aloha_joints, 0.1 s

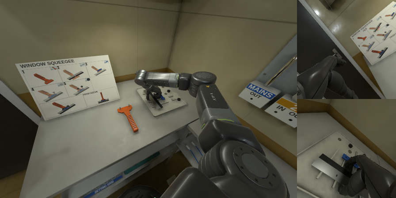R joints 96 55 -101 84 62 -103 130, 516 -456 819, 0 0 -100, -19 -98 0, 62, tips 15 8 124, 24 85 126, 7 85 125, -10 41 66, -22 40 60. L joints 43 65 -30 130 29 -61 52, 529 271 961, 53 -4 -85, -85 7 -53, 96, tips 15 12 123, 21 -106 124, 4 -106 125, -13 -107 122, -28 -104 102. Torso joints 210. Base. Head -39 36. Camera 124 -55 1302, 55 -50 -67, -62 -78 8
[0.756, 1.137, -0.521, 2.271, 0.499, -1.072, 0.911, 1.00, 0.015, 0.012, 0.123, 0.021, -0.106, 0.124, 0.004, -0.106, 0.125, -0.013, -0.107, 0.122, -0.028, -0.104, 0.102, 1.676, 0.956, -1.758, 1.473, 1.086, -1.792, 2.275, 0.64, 0.015, 0.008, 0.124, 0.024, 0.085, 0.126, 0.007, 0.085, 0.125, -0.010, 0.041, 0.066, -0.022, 0.040, 0.060, 0.210, 0.000, 0.000, 0.000, -0.676, 0.635]

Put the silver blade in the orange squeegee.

[0.757, 1.135, -0.522, 2.270, 0.499, -1.073, 0.909, 1.00, 0.015, 0.012, 0.123, 0.021, -0.106, 0.124, 0.004, -0.106, 0.125, -0.013, -0.107, 0.122, -0.028, -0.104, 0.102, 1.665, 0.954, -1.759, 1.469, 1.082, -1.782, 2.279, 0.65, 0.015, 0.008, 0.125, 0.024, 0.085, 0.126, 0.007, 0.085, 0.125, -0.010, 0.041, 0.066, -0.021, 0.040, 0.060, 0.209, 0.000, 0.000, 0.000, -0.676, 0.635]
